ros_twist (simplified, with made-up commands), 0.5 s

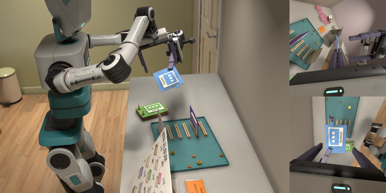R 484 -113 1180, 24 18 -95, -97 3 -24, 128. L 538 -60 1133, -32 -91 -28, -26 -20 94, 1. Base. Camera 325 -1433 1761, 5 87 -49, 99 -9 -6

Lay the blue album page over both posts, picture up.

right_twist: {linear: {x: 0.029, y: -0.003, z: -0.036}, angular: {x: -0.03, y: -0.07, z: 0.18}}
right_gripper: {position: 0.128}
left_twist: {linear: {x: 0.000, y: 0.000, z: 0.000}, angular: {x: 0.00, y: 0.00, z: 0.00}}
left_gripper: {position: 0.000}
cmd_vel: {linear: {x: 0.000, y: 0.000}, angular: {z: 0.000}}
